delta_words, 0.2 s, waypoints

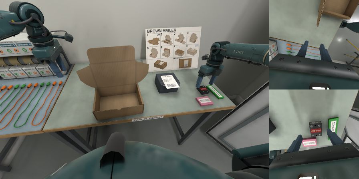R 423 423 457, 4 99 -16, 97 0 26, 85. L -328 274 380, -1 100 -1, 18 -1 -98, 40. Base. Head -8 46. Camera 1332, 0 72 70, 100 0 0

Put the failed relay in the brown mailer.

R right 2 down 1 cw 2 L right 0 B500500500
